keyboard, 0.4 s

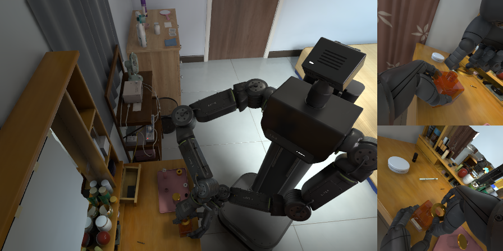R -18 953 320, 2 100 -6, -93 0 -37, 23, tips 14 15 91, 14 63 91, 5 37 57, -9 35 51, -18 34 45. L -4 1009 316, -91 41 -12, -13 1 99, 52, tips 13 -10 105, 17 -75 107, 3 -74 106, -10 -75 102, -23 -72 92. Base. Camera 1805, 0 75 66, 100 0 0

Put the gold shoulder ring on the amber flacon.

R> d1 f11 s7 k3 l1 x15 L> x15
